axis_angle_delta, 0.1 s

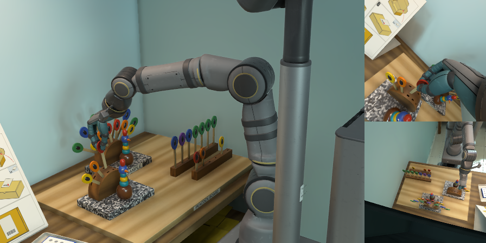R 513 88 190, -1 0 -100, 100 -5 -1, 3, tips 13 32 104, 18 48 104, 4 48 103. Base. Camera -407 950 717, 56 -75 -35, -81 -59 -2

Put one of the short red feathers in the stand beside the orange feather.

position: -0.4 0.0 -0.3; rotation: -0.01 0.68 0.73 2.0; gripper: 0.0; thumb: -0.1 0.9 -0.3; index: 0.0 -0.4 -0.2; middle: 0.0 -0.5 -0.2
base: 0.0 0.0 0.0
